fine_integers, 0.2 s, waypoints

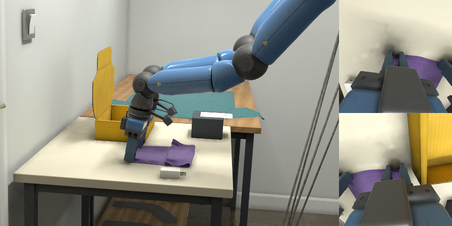R 621 -78 16, 17 0 -98, 0 -100 0, 25. L 621 78 16, 17 0 -98, 0 -100 0, 19. Base. Camera 336 1684 510, 10 -97 -21, -99 -12 4
62116,-7845,1560,-31275,-37,-2757,2453,62093,7791,1561,-31283,-63,-2728,1921,0,0,0

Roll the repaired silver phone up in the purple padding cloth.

62114,-7498,1225,-31277,-36,-2735,1544,62089,7493,1323,-31281,-56,-2694,1212,4,-6,1
